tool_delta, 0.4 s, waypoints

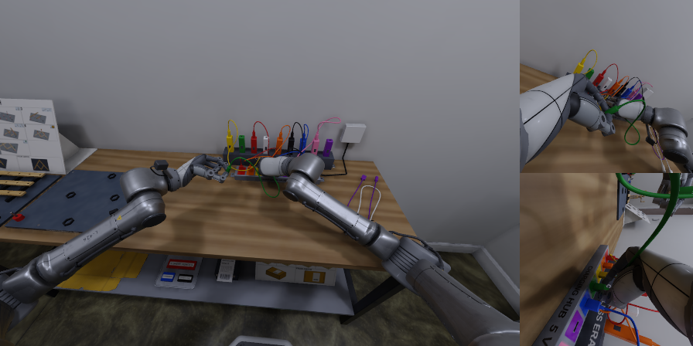R 36 500 575, 1 61 80, -100 -2 3, 3, tips 16 37 134, 17 65 136, 7 47 72, -11 45 64. L -99 396 435, 94 34 1, 1 0 -100, 0, tips 18 -40 122, 19 -62 123, 7 -48 68, -11 -46 60. Base. Head 4 42. Camera 556, 0 67 74, 100 0 0

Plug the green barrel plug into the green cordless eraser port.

R499498484501501499512t499492501i499508499m499500507r500498510 L506500498t499491497i501509496m500501501r500501501 B500500500 E500500
